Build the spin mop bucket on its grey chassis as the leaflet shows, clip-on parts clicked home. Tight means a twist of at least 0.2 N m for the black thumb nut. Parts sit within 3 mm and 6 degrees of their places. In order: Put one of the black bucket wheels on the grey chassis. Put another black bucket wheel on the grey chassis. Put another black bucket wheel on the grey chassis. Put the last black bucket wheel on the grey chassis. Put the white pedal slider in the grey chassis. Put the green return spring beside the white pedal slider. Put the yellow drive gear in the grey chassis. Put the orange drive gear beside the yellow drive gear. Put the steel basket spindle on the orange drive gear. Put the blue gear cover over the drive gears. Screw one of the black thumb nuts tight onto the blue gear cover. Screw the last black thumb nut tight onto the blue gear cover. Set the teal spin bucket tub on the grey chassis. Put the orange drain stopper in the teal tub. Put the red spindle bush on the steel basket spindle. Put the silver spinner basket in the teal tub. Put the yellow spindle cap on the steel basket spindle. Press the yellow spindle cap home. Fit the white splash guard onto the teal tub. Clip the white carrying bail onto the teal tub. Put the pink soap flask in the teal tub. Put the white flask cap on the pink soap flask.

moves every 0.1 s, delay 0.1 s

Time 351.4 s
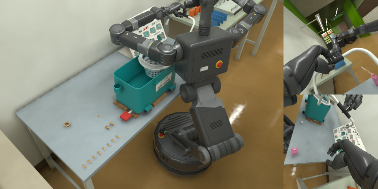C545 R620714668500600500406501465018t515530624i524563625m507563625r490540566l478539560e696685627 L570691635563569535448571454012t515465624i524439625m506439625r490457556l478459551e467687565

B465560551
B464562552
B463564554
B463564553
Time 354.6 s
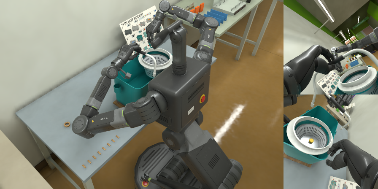C545 R523714591500600500430500429018t515530624i524563625m507563625r490540566l478539560e606685583 L498693530558537572479593469012t514466624i524440625m507439625r490457556l478459551e435729425

L503512491509503495500
L502512495506502497500
L501508497
hold
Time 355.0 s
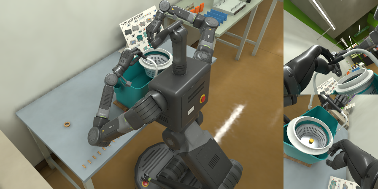C545 R523714591500600500430500429018t515530624i524563625m507563625r490540566l478539560e606685583 L500698528563525574484597481012t514466624i524440625m507439625r490457556l478459551e450751426

L500499498501500500500
hold
L500499499
hold
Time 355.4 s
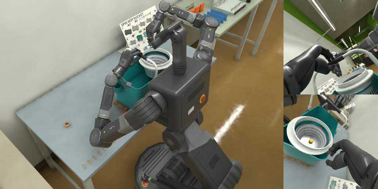C545 R523714591500600500430500429018t515530624i524563625m507563625r490540566l478539560e606685583 L500698527563524574484597482012t514466624i524440625m507439625r490457556l478459551e452753426

L500499499499500499500
L499500498498500498500
hold
L500500498499501499500
hold
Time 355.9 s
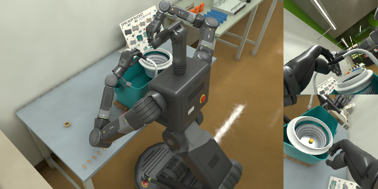C545 R523714591500600500430501429018t515530624i524563625m507563625r490540566l478539560e606685583 L500698527563524574486597480012t514466624i524440625m507439625r490457556l478459551e452752425

hold
hold
L500501498500499500500
L499503498
L500503498
